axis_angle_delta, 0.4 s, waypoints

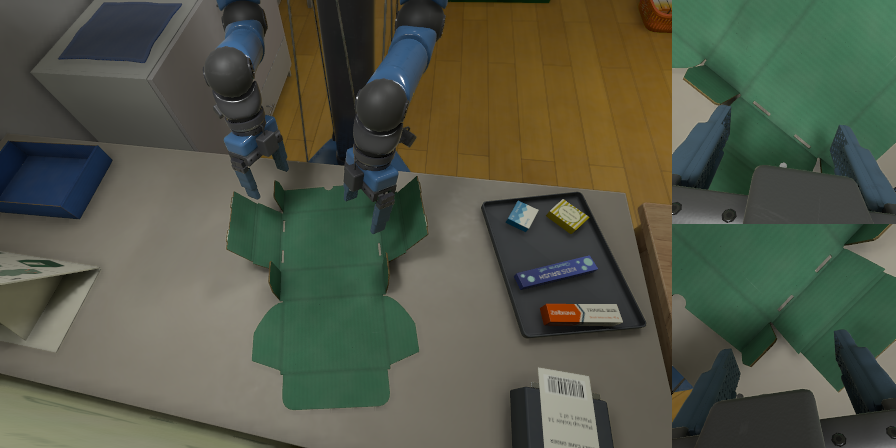R 500 -101 146, 21 7 -97, 89 -43 17, 83. L 554 102 128, 23 -12 -97, -79 -61 -11, 88. Base. Camera 911 143 719, -47 -14 -87, -11 99 -9

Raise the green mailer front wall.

right position: -2.5 -0.5 -2.1; rotation: -0.16 0.25 0.96 26.1
left position: 3.5 -4.6 -4.5; rotation: -0.28 0.11 -0.95 27.6
base: 0.0 0.0 0.0
